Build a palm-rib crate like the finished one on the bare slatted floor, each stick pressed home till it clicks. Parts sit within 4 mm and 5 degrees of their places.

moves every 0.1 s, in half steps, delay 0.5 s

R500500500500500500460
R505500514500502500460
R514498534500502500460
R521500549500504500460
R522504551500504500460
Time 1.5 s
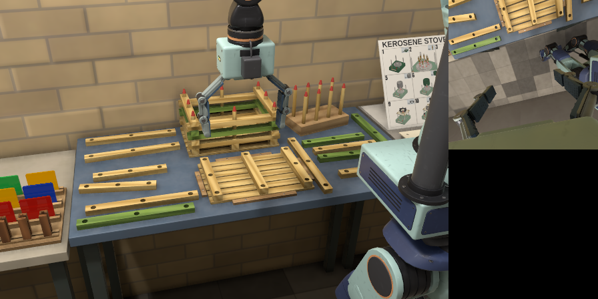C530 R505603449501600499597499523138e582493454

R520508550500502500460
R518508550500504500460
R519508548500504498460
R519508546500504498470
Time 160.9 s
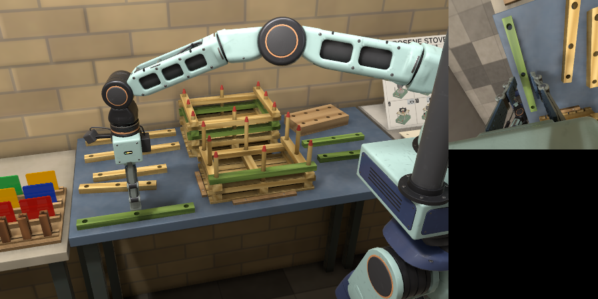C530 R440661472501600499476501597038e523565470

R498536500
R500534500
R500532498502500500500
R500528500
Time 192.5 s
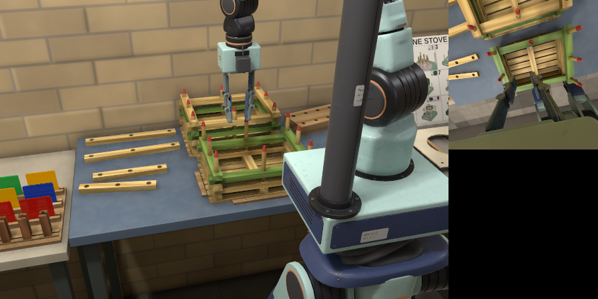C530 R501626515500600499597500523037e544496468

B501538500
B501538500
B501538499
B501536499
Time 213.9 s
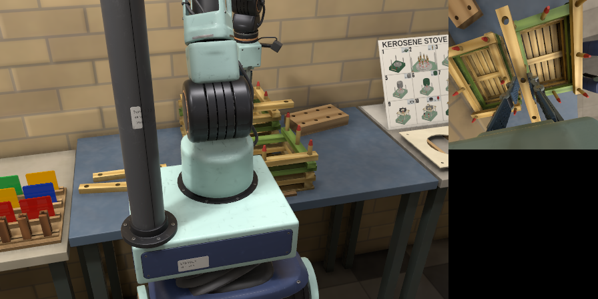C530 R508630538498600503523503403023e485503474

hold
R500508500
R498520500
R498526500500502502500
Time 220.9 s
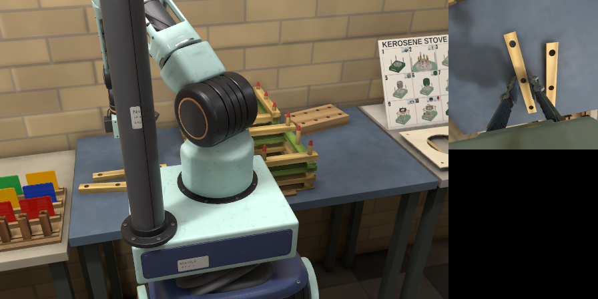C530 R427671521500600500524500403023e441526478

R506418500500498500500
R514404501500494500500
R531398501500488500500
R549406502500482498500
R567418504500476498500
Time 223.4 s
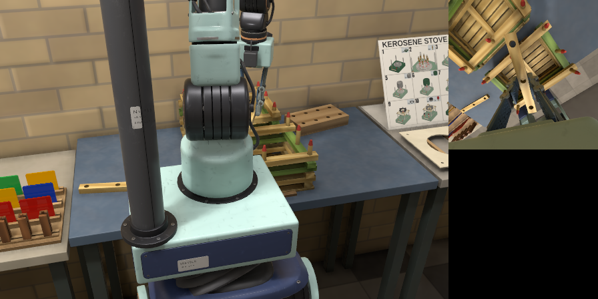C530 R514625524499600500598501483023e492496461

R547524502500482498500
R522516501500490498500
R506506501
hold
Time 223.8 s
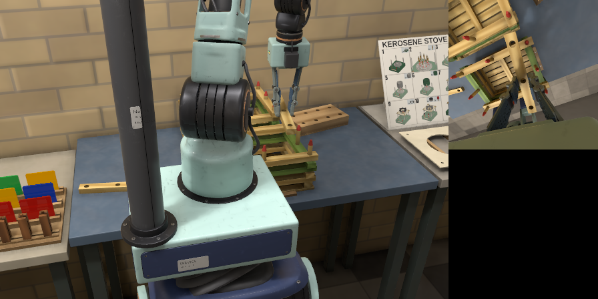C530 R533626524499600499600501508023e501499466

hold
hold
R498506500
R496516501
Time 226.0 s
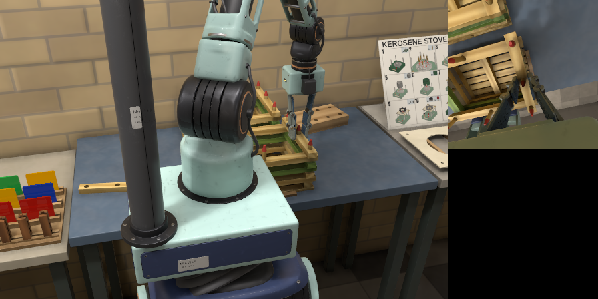C530 R544644525500600499597500523023e511508478

R492436498500496500500e475470467
R483414496500494500500
R461412492500488500500
R433426487500478500500
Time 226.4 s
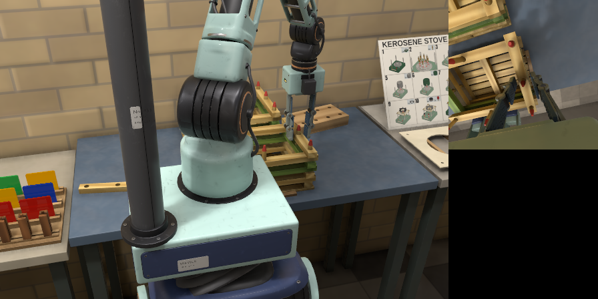C530 R544644525500600499598500522037e510508478

R411452484500470500500
R401480483498466500500
R395500482498466500500
R393514481500466502500
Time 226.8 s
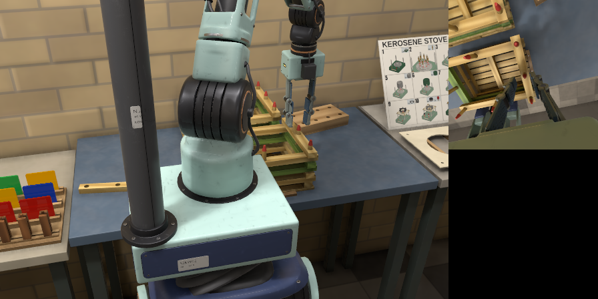C530 R542631524500600499597500525037e506502471

R396522480500466502500
R397528482500466502500
R397534482500466502500
R397538482500466502500
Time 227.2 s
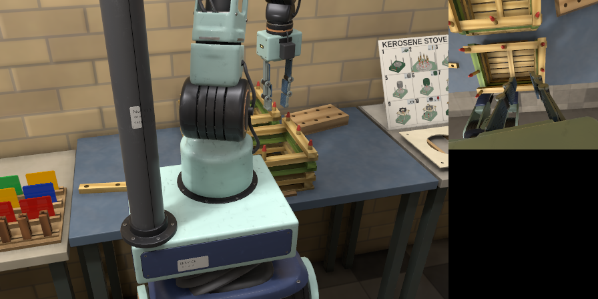C530 R524620521500600500590500544037e498495458

R401540483500466502500
R401542483500468502500
R402542481500468502500
R402542481500468500500
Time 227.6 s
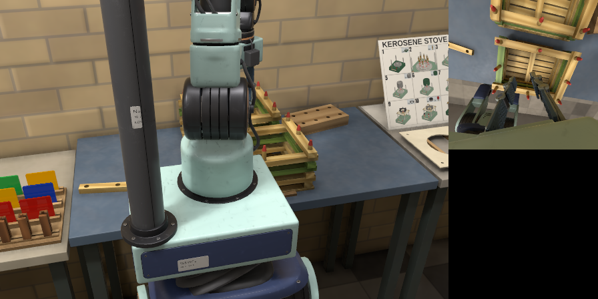C530 R501624517501600500575500566037e492493454

R407540483500470500500
R415538485500472502500
R429532488500476502500
R443524490501482502500
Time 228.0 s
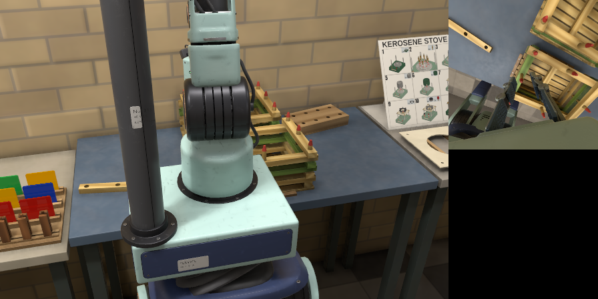C530 R482632514500600499558500581037e487495459

R451520490501484502500
R454520493500484502500
R454522493500484502500
R454522493500486500500
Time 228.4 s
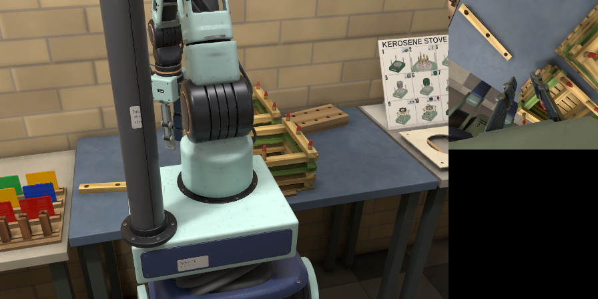C530 R459642510501600499535501594037e478499466

R455520491500486500500
R452522492500484502500
R452522492500484502500
R455522491500486500500
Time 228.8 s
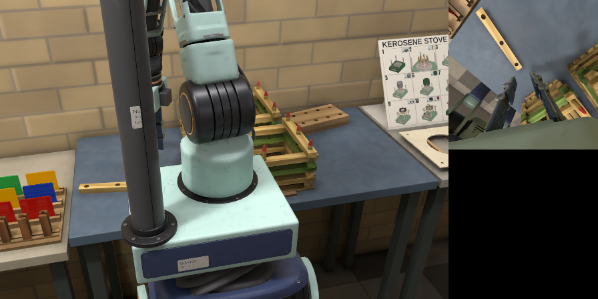C530 R447647508501600499522500598037e472502469

R455522491502486500500
R455524491502484500500
R456524493500486502500
R463524493500488502500
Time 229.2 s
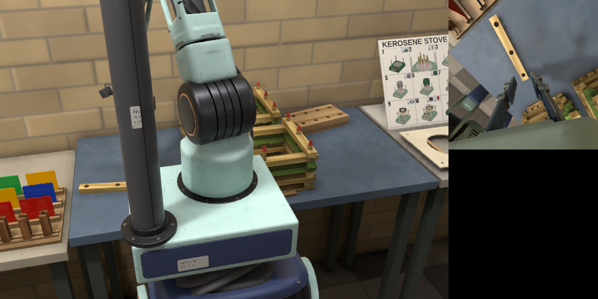C530 R437652506501600499510501599037e466506473

R472518495500490500500
R486508497
R498502500
hold
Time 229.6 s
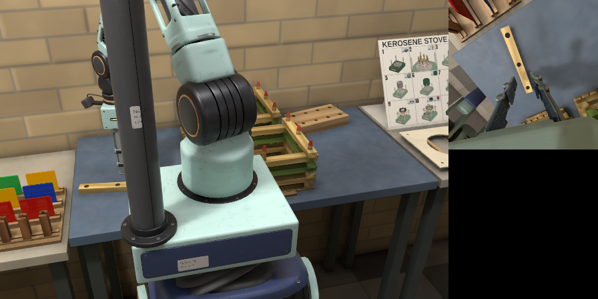C530 R427657504501600500499500600037e458511475

hold
hold
R502512500
R502526500
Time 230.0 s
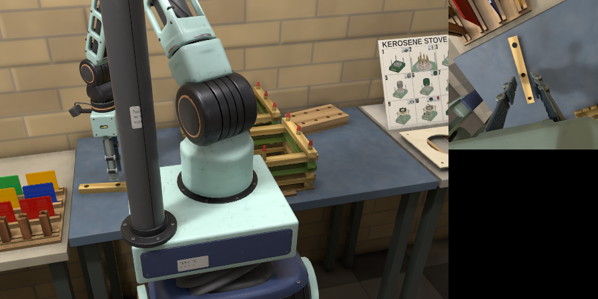C530 R421661503501600499492501600037e454514476

R502534500
R500534500
R500532500
R500528500500502502500
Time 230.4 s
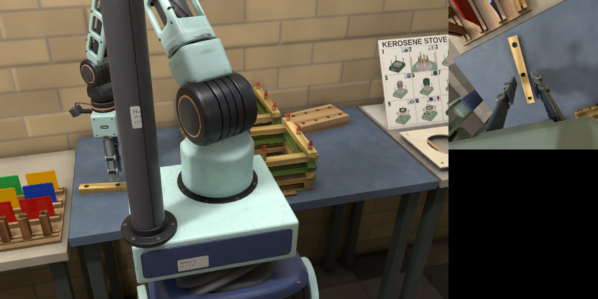C530 R421661503501600499492501600037e454514477

R500516500
R500504500500500500500
hold
hold
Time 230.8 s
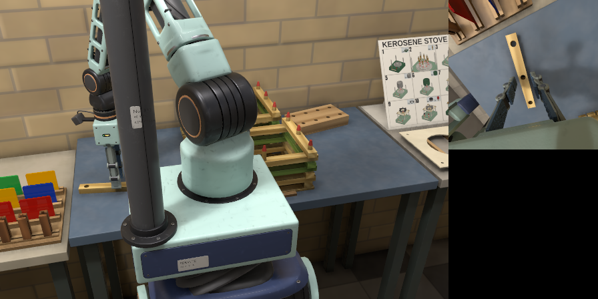C530 R421668503501600499492501600037e451519480

R500500500500500500463
hold
hold
hold
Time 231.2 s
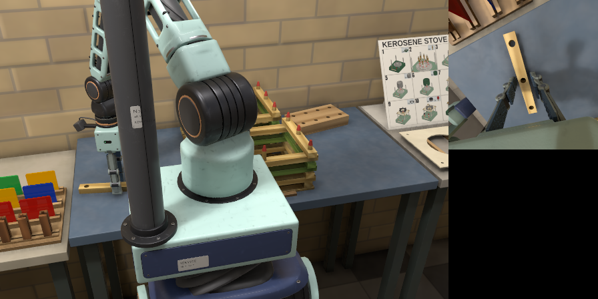C530 R422672503500600499492501600037e450521481

hold
hold
hold
hold
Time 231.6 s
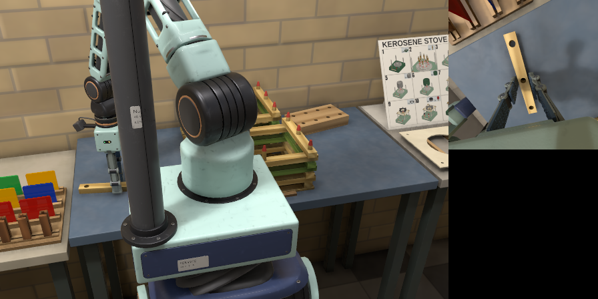C530 R421672503500600499492501600024e450521481

R510476502500506500500
R520452503500512500500
R536444503500522500500
R550446506500532500500
R560448509500538500500
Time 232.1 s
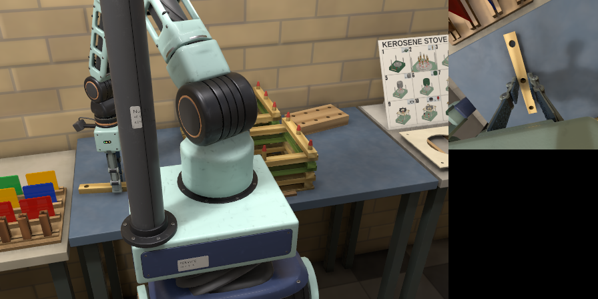C530 R421672503500600499492501600023e450521481

R560448507498540500500
R558450506499538498500
R560452507499538498500
R560454509500538500500
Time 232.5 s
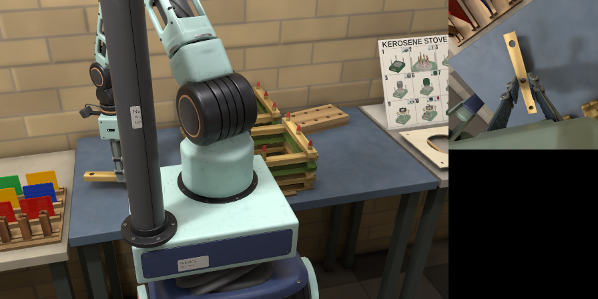C530 R427662504500600500505500600023e455515478

R560454509500538500500e531472460
R558454508500536498500
R558454506499538498500
R558454506498538500500
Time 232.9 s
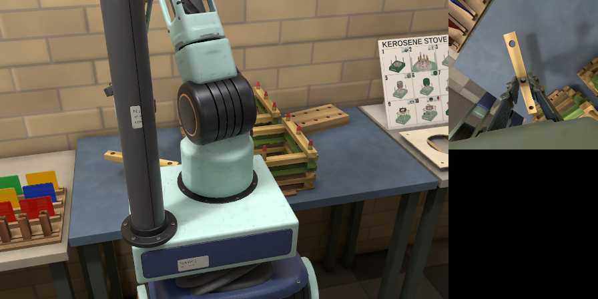C530 R440651505500600499534501594023e466505471

R560456507500538500500
R560460507500538498500
R560462509499538498500
R558466508499538498500
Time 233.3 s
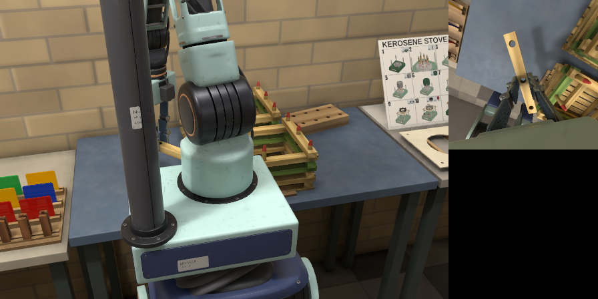C530 R453640507500600500560500580023e473499462

R558472508500538500500
R558482506500536500500
R556496506500536498500
R542518506500528498500
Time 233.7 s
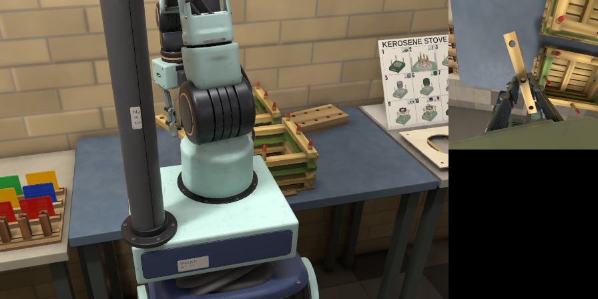C530 R466631508499600500581501559023e480494454

R526534504500516500500
R512526503500508500500
R504510501
hold
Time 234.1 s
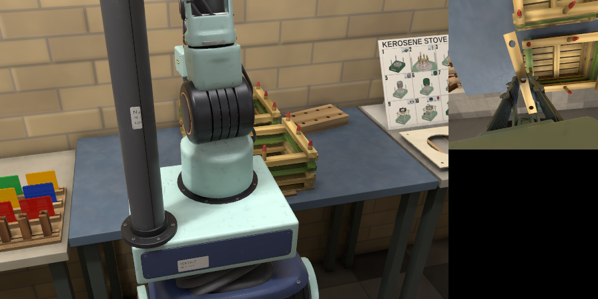C530 R479626510499600499594501534023e485492450

hold
hold
R499506498
R497516497
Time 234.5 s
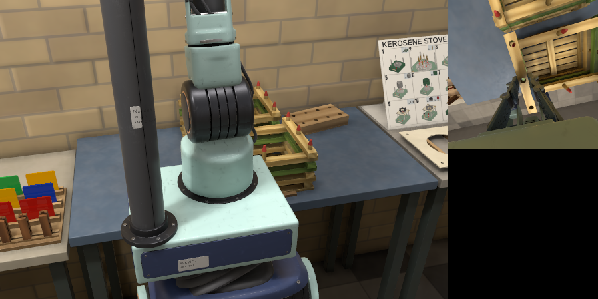C530 R484631511499600499597501522023e485494454

R499522498
R500524500
R500526500
R500528500
R500530500
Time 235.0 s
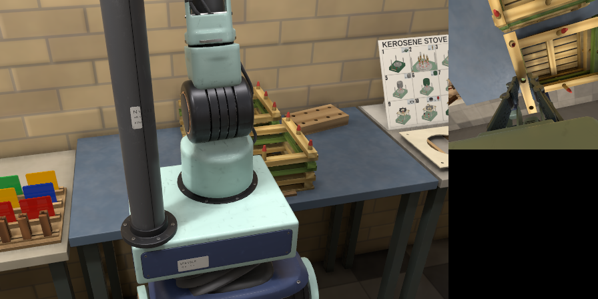C530 R484631510499600500597501522023e485494454

R500532500
R500526500
R500518500
R500510498
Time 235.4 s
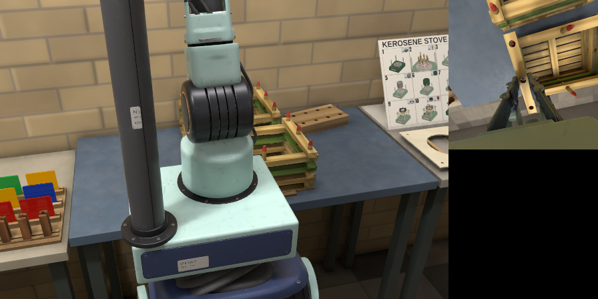C530 R484637510500600499597501523023e484496459

hold
hold
R500500500500500500526
hold
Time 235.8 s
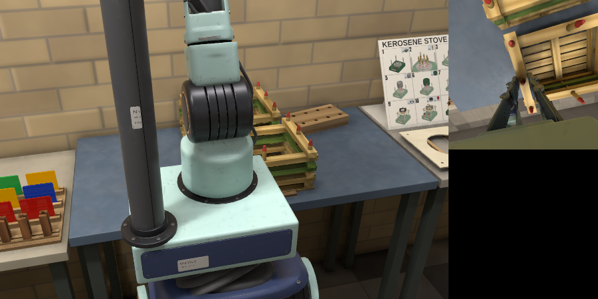C530 R484643510500600500597500522023e483498465

hold
hold
hold
hold
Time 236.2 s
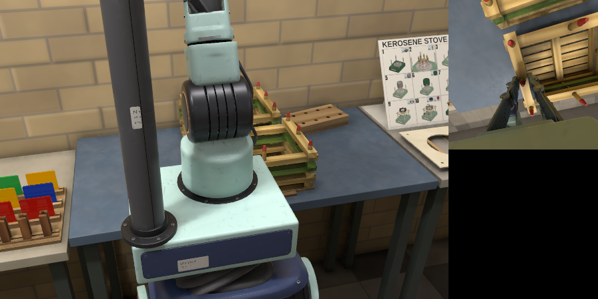C530 R484644510500600500597500522023e483499466

R500486500
R500462500
R500436500
R500414500
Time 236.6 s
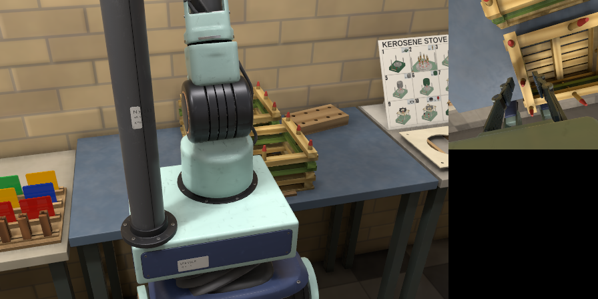C530 R484644510500600500597500522049e483499466

R500402500
R500400500
R502414499499502498500
R502432500
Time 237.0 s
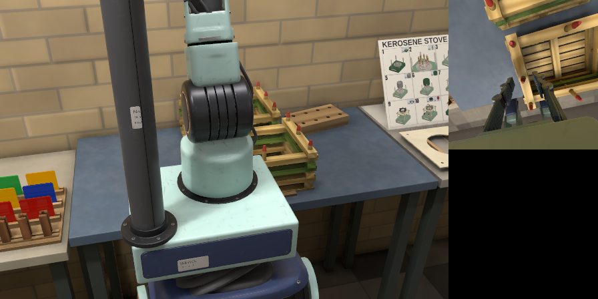C530 R484639510500600500597501522049e483497462

R500456500
R500480500
hold
hold
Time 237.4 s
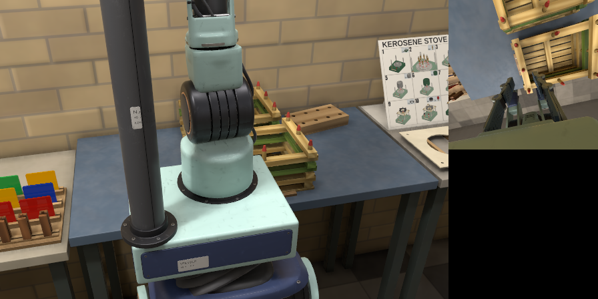C530 R484618510499600500597501522049e487491445

hold
hold
hold
hold
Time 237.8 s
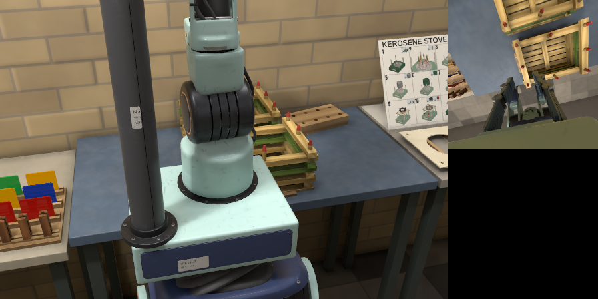C530 R484610510500600500598500522049e489490438

hold
hold
hold
hold
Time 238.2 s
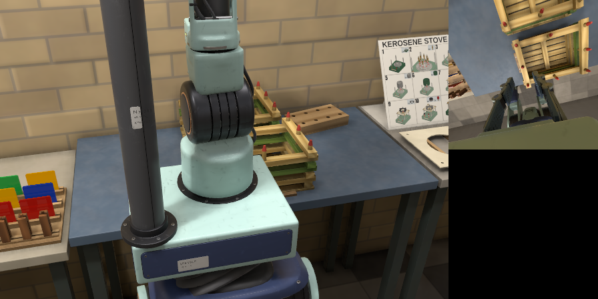C530 R484610510500600499598500522049e489490438

hold
hold
hold
hold
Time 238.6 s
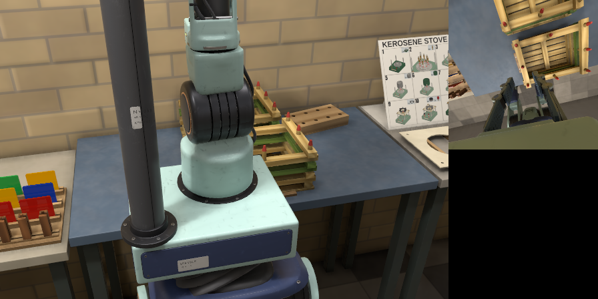C530 R484610510500600499598500522049e489490438

done
